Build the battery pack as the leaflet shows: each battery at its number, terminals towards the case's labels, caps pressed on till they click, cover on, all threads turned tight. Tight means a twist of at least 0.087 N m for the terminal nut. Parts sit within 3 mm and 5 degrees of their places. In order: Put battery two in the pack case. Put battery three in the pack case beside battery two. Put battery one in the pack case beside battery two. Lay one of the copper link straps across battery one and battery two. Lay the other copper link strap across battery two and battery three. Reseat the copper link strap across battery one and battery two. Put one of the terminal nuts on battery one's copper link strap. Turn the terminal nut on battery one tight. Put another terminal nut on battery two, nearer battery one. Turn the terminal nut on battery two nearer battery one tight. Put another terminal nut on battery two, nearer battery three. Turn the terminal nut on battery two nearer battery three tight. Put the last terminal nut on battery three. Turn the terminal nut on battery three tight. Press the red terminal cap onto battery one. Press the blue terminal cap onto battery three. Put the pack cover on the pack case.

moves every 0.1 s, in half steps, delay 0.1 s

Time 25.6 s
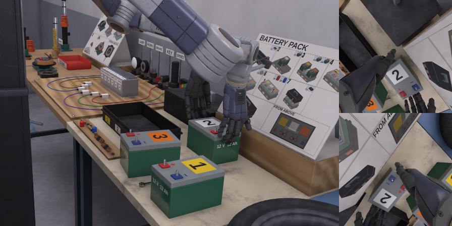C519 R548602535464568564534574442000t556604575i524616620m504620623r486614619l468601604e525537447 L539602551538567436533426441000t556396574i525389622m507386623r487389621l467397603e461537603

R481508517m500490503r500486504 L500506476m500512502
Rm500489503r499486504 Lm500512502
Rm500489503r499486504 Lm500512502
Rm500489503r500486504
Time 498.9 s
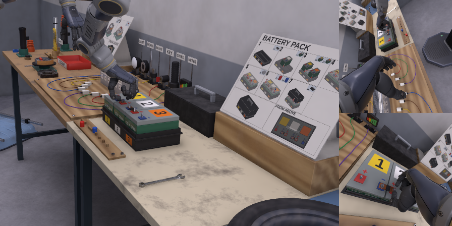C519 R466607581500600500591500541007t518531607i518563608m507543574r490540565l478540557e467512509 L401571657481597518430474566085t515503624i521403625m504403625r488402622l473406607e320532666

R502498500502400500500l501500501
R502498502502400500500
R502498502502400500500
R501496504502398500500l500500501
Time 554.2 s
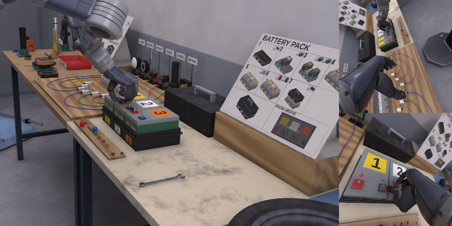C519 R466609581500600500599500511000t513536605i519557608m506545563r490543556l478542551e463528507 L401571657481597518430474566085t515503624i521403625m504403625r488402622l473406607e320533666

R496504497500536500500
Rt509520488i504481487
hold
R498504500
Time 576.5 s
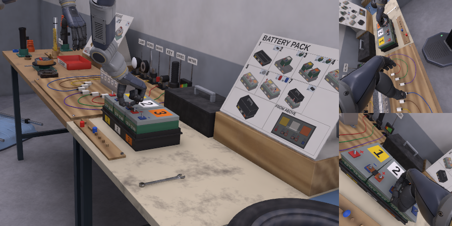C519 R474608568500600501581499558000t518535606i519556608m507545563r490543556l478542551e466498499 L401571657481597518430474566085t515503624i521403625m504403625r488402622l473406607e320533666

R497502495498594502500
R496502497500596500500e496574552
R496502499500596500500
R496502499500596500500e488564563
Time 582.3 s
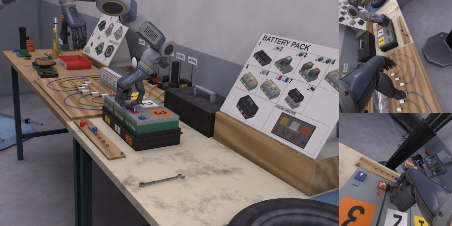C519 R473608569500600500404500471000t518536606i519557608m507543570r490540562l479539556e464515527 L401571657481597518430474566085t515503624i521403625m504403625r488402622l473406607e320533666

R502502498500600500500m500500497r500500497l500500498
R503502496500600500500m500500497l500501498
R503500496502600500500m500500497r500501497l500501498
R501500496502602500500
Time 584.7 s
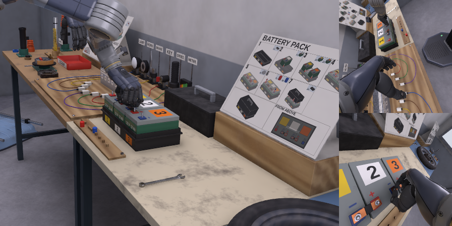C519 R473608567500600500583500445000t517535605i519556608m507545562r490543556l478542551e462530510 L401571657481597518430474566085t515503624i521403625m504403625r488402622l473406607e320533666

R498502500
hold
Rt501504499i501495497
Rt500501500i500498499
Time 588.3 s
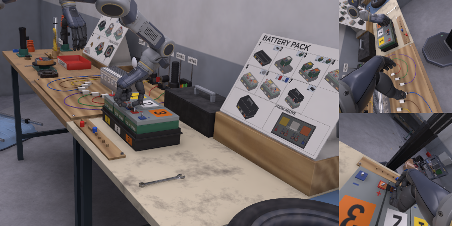C519 R473608568500600500408500461007t518531606i518563608m506543574r490540566l479539559e464516528 L401571657481597518430474566085t515503624i521403625m504403625r488402622l473406607e320532666

hold
hold
hold
hold
R498498500
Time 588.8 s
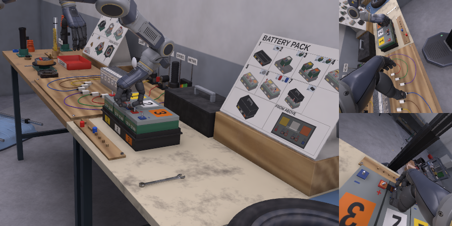C519 R473608568500600500409500459007t518531606i518563608m506543574r490540566l479539559e464516528 L401571657481597518430474566085t515503624i521403625m504403625r488402622l473406607e320532666

R498498500
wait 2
Rt500505500i501495500
hold
Ri501495500
Ri500495500
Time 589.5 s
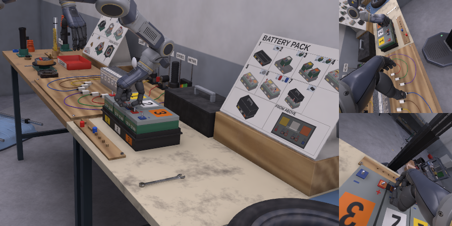C519 R473608569500600500409500459002t518534606i519560608m506543574r490540566l479539559e464516529 L401571657481597518430474566085t515503624i521403625m504403625r488402622l473406607e320532666

Rt500497500i500495500
Rt500497499i500499499
Rt500501498i500498497m500500499r500501499
Rt500504498i501496497m500500497r500500497l501500497
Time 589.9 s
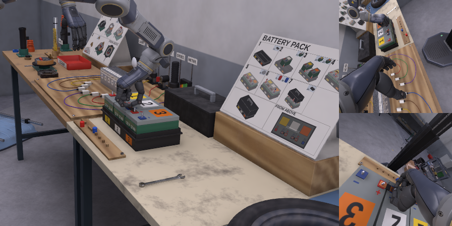C519 R472608569500600500409500459001t518533606i519556609m506543574r490540566l479539559e464516528 L401571657481597518430474566085t515503624i521403625m504403625r488402622l473406607e320532666

R500500498500518500500t501505498i501495497
R500500500500554500500t500505498i501494497m500500497r500500497
R500500498500582500500i501493497m500500497r500500497l501500498
R500500498500592500500m500500497r500500497l500500498
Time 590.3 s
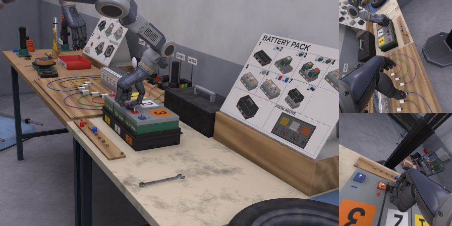C519 R473608569500600500403500477000t518535605i519556607m506543571r490540563l479539557e464517525 L401571657481597518430474566085t515503624i521403625m504403625r488402622l473406607e320532666

R500500498500592500500m500500497r500500497l500500498
R500500498502592500500m500500497r500500497l500500498
R501500496502594500500t501505498m500500497l500501498
R501500496500594500500m500500497r500501497l500501498
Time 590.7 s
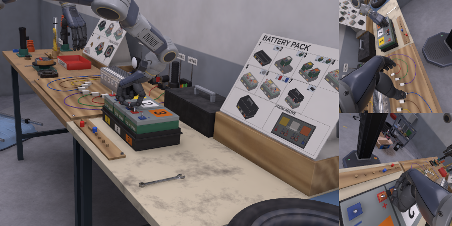C519 R473608569500600500411500545000t517535605i519556608m507543567r490540560l479539554e466516505 L401571657481597518430474566085t515503624i521403625m504403625r488402622l473406607e320532666

R501500496500592500500
R499502496502592500500m500501498l500501498
R499502496500592500500
R497502495500592500500r499501499l500501499
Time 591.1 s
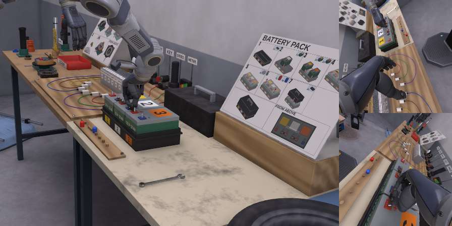C519 R474608569500600500462500593000t517535605i519556608m507543564r490541557l479541552e463512488 L401571656481597518430474566085t515503624i521403625m504403625r488402622l473406607e320532666

R497502495500582500500
R496500497500560500500
R496500497500542500500m500501499r500502499
R496500499500536498500e506474539
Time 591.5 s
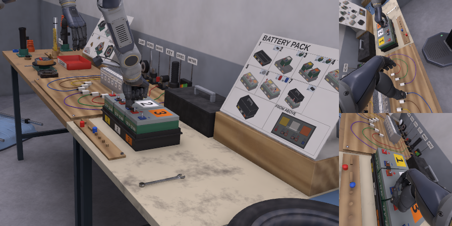C519 R474608568499600500521500598000t517535605i519556608m507544564r490541556l478541551e465497493 L401571657481597518430474566085t515503624i521403625m504403625r488402622l473406607e320532666

R496500497500536498500e504490527
R496500497500548500500e504498525
R496500499500568500500e504520511
R496502499498584500500e502562488
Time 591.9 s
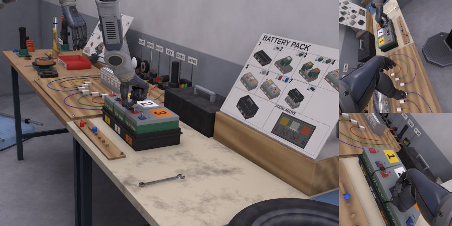C519 R474608568500600502551499586000t517535606i519556608m507545563r490543556l478542551e466494499 L401571656481597518430474566085t515503624i521403625m504403625r488402622l473406607e320532666

R494502497498592502500e494606473
R494502497498592502500e489620482
R494502499498592502500
R494502499500592502500e492580549
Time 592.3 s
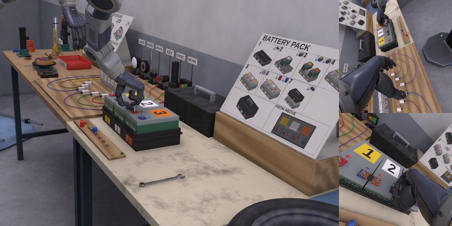C519 R474608567500600501593500536000t517535606i519555608m507545563r490543556l478542551e465513494 L401571656481597518430474566085t515503624i521403625m504403625r488402622l473406607e320532666

R494502501500592500500
R494502501498592500500e489560567
R494502501500592500500e490542571
R494502501500576500500
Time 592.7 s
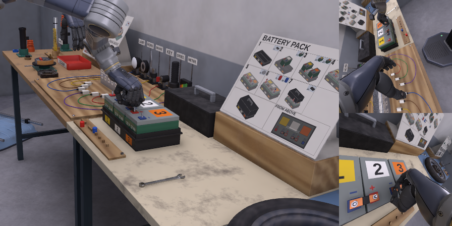C519 R473608567500600500594500466000t517535606i519555608m507545563r490543556l478542551e463528505 L401571657481597518430474566085t515503624i521403625m504403625r488402622l473406607e320532666

R496502501500538500500
R496502501500510500500
hold
hold
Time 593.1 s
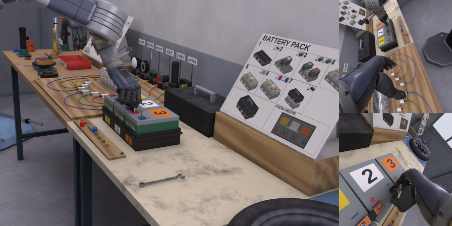C519 R473608567500600500577500436000t518535606i519556608m507545563r490543556l478542551e461532512 L401571657481597518430474566085t515503624i521403625m504403625r488402622l473406607e320532666

Rt501503499i501497498
Rt500501500i500499500
Rt500498500i500501500
Rt500497500i500503500
Rt500495501i500504500
Rt500496500i500504500
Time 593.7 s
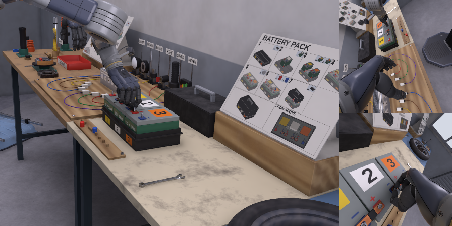C519 R472608567500600500577500436002t518534605i519557608m507545563r490543556l478542551e461532512 L401571657481597518430474566085t515503624i521403625m504403625r488402622l473406607e320532666

Rt500499500i499504500
hold
R502498498500480500500
R502492498500442500500i499502501e515460468
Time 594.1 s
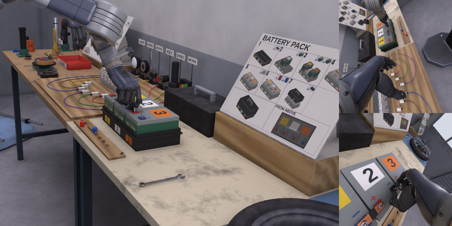C519 R472608567500600500577500436007t518531606i518561607m507545563r490543556l478542551e461532512 L401571657481597518430474566085t515503624i521403625m504403625r488402622l473406607e320532666

R503490496500412500500e519442448
R501492496500400500500t500499500i500501500m500499505r500498504l500499504e515436436
R500494498502398500500t500499501m500498507l500499503e509432435
R500496498502398500500m500499508r500498507l501498506
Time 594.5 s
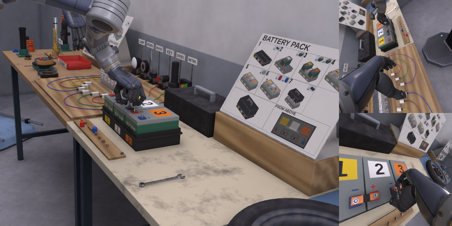C519 R473607567500600500600500499007t518531606i518563608m507544565r490542558l478541553e465518499 L401571657481597518430474566085t515503624i521403625m504403625r488402622l473406607e320532666

R500498500500398500500m500500506l500500503
R500498500502398500500m500500505r500500504l500500503e491446446
R500498500502398500500r500500502l500500502
R502498500502400498500r500500502
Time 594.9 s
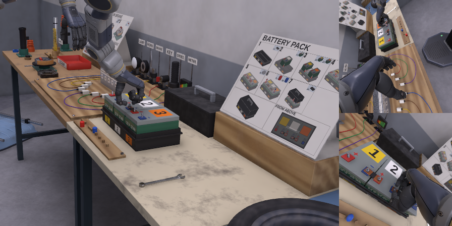C519 R473607568500600499578501562008t518531606i518563608m507544572r490541563l478540557e464508489 L401571657481597518430474566085t515503624i521403625m504403625r488402622l473406607e320532666

R501498504502400500500r500500502
R501498504502398500500l501500501e510448560
R501496504502398500500e509480556
R499496504502398500500e508514538
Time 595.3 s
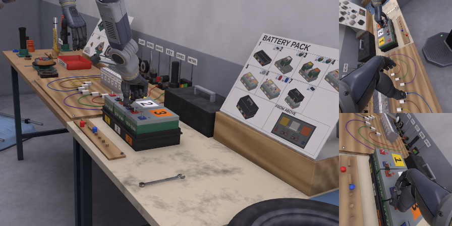C519 R474607568501600500512500599008t518531607i518563608m507543574r490541565l478540558e465494496 L401571657481597518430474566085t515503624i521403625m504403625r488402622l473406607e320532666

R497496504500398500500l500499501e507546519
R496500499500398500500e507570517
R498500498500400500500e503580531 Le504504501
R498500500498400500500e501574553
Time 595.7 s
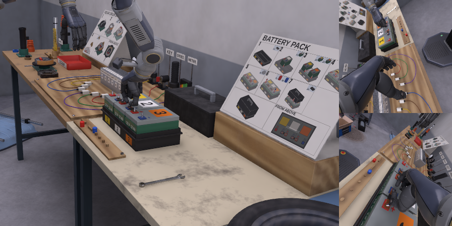C519 R473607569501600501439499579008t518531607i518563608m507543574r490541566l479539560e467502501 L401571657481597518430474566085t515503624i521403625m504403625r488402622l473406607e320532666

R498500500498400500500
R496502501498400500500
R493504503500398500500
R493508503500398500500e483528590
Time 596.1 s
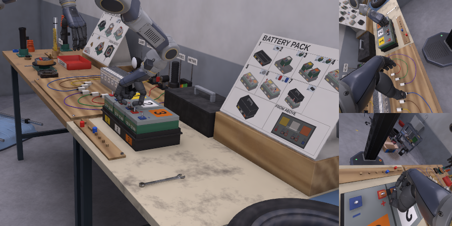C519 R473607568500600500401500514008t518531607i518563608m507543574r490541566l479539560e466512516 L401571657481597518430474566085t515503624i521403625m504403625r488402622l473406607e320532666

R494506501500418500500e485528564
R494502501500458500500
hold
R498500500
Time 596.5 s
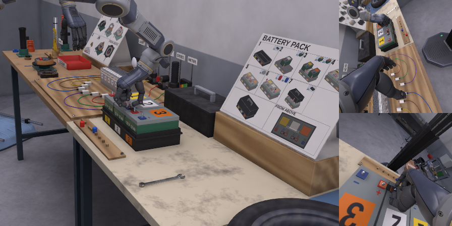C519 R472608569500600501409500458008t518531607i518563608m507543574r490541566l479539560e464516528 L401571657481597518430474566085t515503624i521403625m504403625r488402622l473406607e320533666

hold
Rt500505500i501495500
hold
Ri500495500
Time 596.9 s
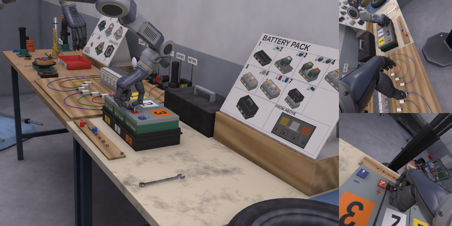C519 R472608569500600501409500458007t518531607i518562608m507543574r490541566l479539560e464516529 L401571657481597518430474566085t515503624i521403625m504403625r488402622l473406607e320533666

Ri500495500
Rt499497500i500495500
Ri501495500
Rt500500499i500499499
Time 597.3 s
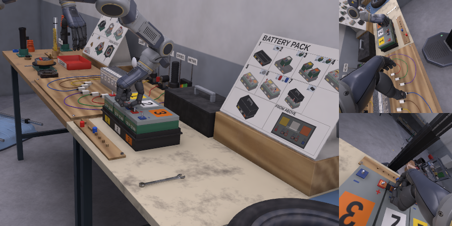C519 R472608569500600501409500458000t518535607i518556608m507543574r490541566l479539560e464516529 L401571657481597518430474566085t515503624i521403625m504403625r488402622l473406607e320533666

Rt501504498i501497497m500500498r500500498l500501498
Rt501506497i501496496m500500497r500500497l501500497
Rm500500497l501501497
R500500498500518500500t500505498i501493497m500500497r500500497l501501497
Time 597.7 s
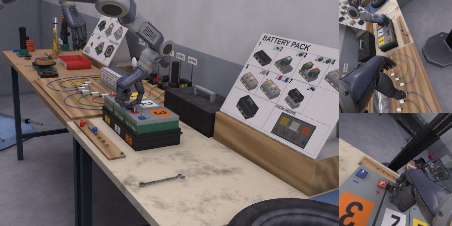C519 R472608569500600501409500458000t518535605i519556608m507543572r490541564l479539558e464516528 L401571657481597518430474566085t515503624i521403625m504403625r488402622l473406607e320533666

R500500498500554500500m500500497r500500497
R500500498500582500500m500500497l500500498
R500500498500592500500m500500497r500500497l500500498
R503500496502592500500m500500497l500500498
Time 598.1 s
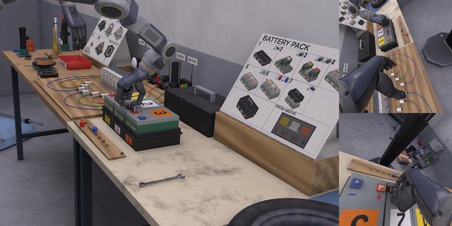C519 R473608569500600500400500493000t517535606i519556608m507544569r490541561l479540555e465517520 L401571657481597518430474566085t515503624i521403625m504403625r488402622l473406607e320533666

R503500496502592500500
R501500496500594500500m500500497r500501497l500501498
R501500496500594500500e491482417
R501500496502594500500
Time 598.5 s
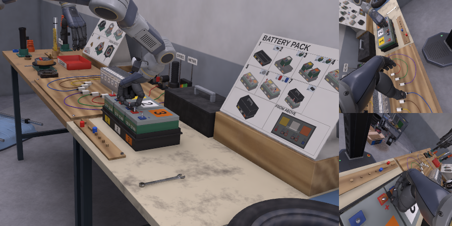C519 R473608569501600500425501567000t517535606i519556608m507544565r490541558l479541552e465514496 L401571657481597518430474566085t515503624i521403625m504403625r488402622l473406607e320533666

R499500496502594500500m500501498r499501499l500501499
R499500496502592500500
R497502495500592500500
R497502495500584500500
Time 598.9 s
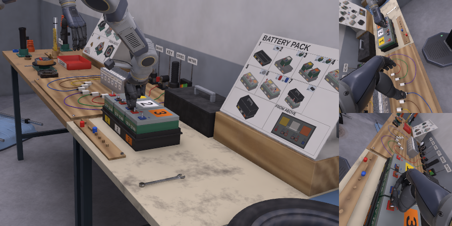C519 R474608569500600500478500598000t517535606i519555608m507544563r490542556l478542551e463508487 L401571656481597518430474566085t515503624i521403625m504403625r488402622l473406607e320533666

R495500495500564500500
R494500497502550500500
R496500497502544500500e506478539
R496500497500550500500e504496525
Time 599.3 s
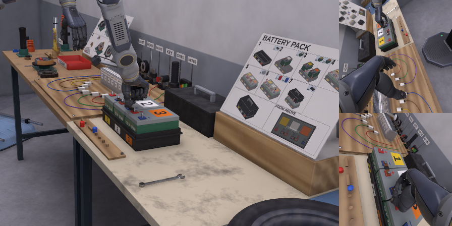C519 R474608568500600501530499595000t517535606i519555608m507545563r490542556l478542551e465495496 L401571657481597518430474566085t515503624i521403625m504403625r488402622l473406607e320533666

R496500497498568500500e504516515
R494502497498584500500e503550494
R494502499498590500500e498592475
R494502499498592502500e490620476
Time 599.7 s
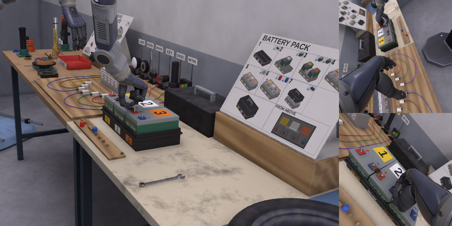C519 R474608568501600501573499569000t517535606i519555608m507545563r490542556l478542551e466499497 L401571656481597518430474566085t515503624i521403625m504403625r488402622l473406607e320533666

R492502499500594502500
R492502499500594502500e493582545
R492502501498592502500e494566562
R492502501498592500500e489562565
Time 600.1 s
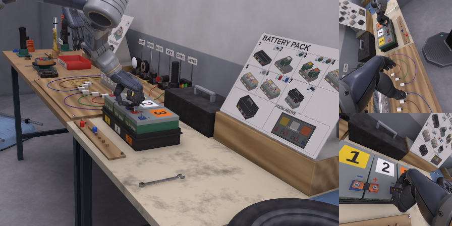C519 R474608567500600501600500504000t517535606i519555608m507545563r490542556l478542551e464521498 L401571656481597518430474566085t515503624i521403625m504403625r488402622l473406607e320532666

R494502501500592500500e489548569
R493502503500582500500
R493502503500546500500e492520537
hold
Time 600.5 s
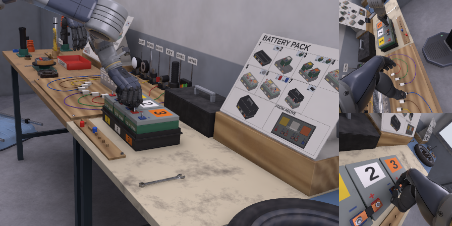C519 R473608567500600500581500441000t517535606i519555608m507545563r490542556l478542551e462531511 L401571657481597518430474566085t515503624i521403625m504403625r488402622l473406607e320533666

hold
Rt502505498i501494496r500501499
Rt501502499i501497498
Rt500499500i500501500r500499500
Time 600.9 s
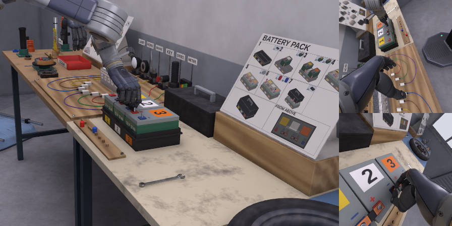C519 R473608567500600500577500436000t517535606i519555608m507545563r490542556l478542551e461532512 L401571656481597518430474566085t515503624i521403625m504403625r488402622l473406607e320532666

R498502502500500500500t500498500i500502500r500499500
Rt499496500i499503500
R498500502t499495500i499504500
Rt500497500i499507500m500499504r500500503l500499501
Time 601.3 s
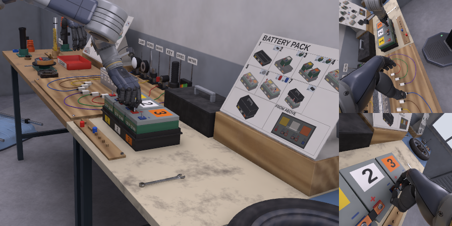C519 R473608567500600500577500436004t517533606i518558608m507545563r490542556l478542551e461532512 L401571657481597518430474566085t515503624i521403625m504403625r488402622l473406607e320532666

Ri499507500m500499506r500499503l501498505
R500500498500498500500t501501501r500499507l500499504
R501496496500470500500i499505501m499500506l501498504
R503492496502428500500m499500506r500500503l501498503e515458456
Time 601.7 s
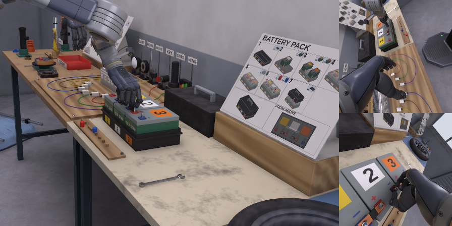C519 R472608568500600500577500437008t517531606i518563607m507543568r490541560l478540555e461532513 L401571657481597518430474566085t515503624i521403625m504403625r488402622l473406607e320532666

R503490496502406500500i500500501r500500502l501499504e518440440
R501490496500400500500i500497500r500500502e512436437
R500494498500398500500r500500502e506432436
R500498500500398500500m500500501r500500502
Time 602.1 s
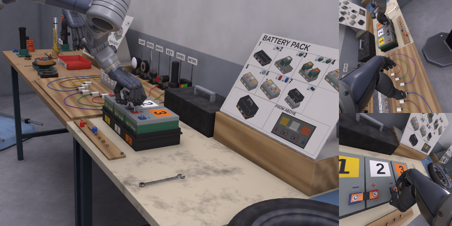C519 R473607567500600500600500495008t518531607i517565608m506543573r490540564l479539559e465520501 L401571657481597518430474566085t515503624i521403625m504403625r488402622l473406607e320533666

R500498500502400500500e492446436
R500498500502400500500
R500498500502400500500
R502498502502400500500
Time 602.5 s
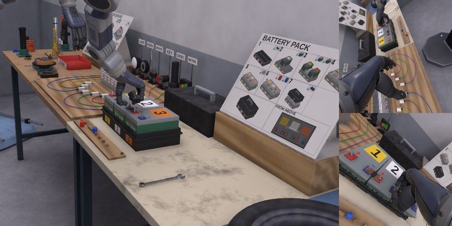C519 R473607568500600500575500566007t518531607i518564608m506543574r490540566l479539559e464507489 L401571656481597518430474566085t515503624i521403625m504403625r488402622l473406607e320533666

R501498504502400500500
R501496504502398500500e509458556
R501496504502398500500
R500498502500400500500e507522530
